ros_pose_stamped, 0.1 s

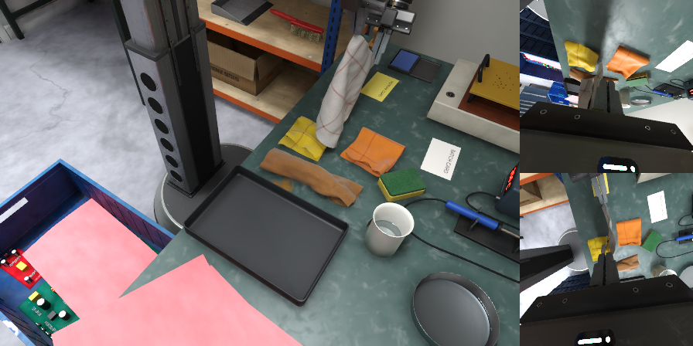R 419 19 353, 0 30 -95, 100 0 0, 2. L 432 176 192, 7 -54 -84, 99 12 0, 2. Base. Camera 637 -634 741, -35 51 -79, 83 56 0
right_pose: {position: {x: 0.4194, y: 0.0190, z: 0.3530}, orientation: {x: -0.700, y: -0.698, z: -0.106, w: 0.108}}
right_gripper: {position: 0.0017}
left_pose: {position: {x: 0.4323, y: 0.1764, z: 0.1924}, orientation: {x: 0.638, y: 0.716, z: -0.187, w: 0.212}}
left_gripper: {position: 0.0018}
base: {forward: 0.0000, left: 0.0000, turn_left: 0.000}

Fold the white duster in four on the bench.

right_pose: {position: {x: 0.4109, y: 0.0268, z: 0.3439}, orientation: {x: -0.701, y: -0.699, z: -0.100, w: 0.100}}
right_gripper: {position: 0.0000}
left_pose: {position: {x: 0.4219, y: 0.2020, z: 0.2089}, orientation: {x: 0.656, y: 0.719, z: -0.158, w: 0.170}}
left_gripper: {position: 0.0000}
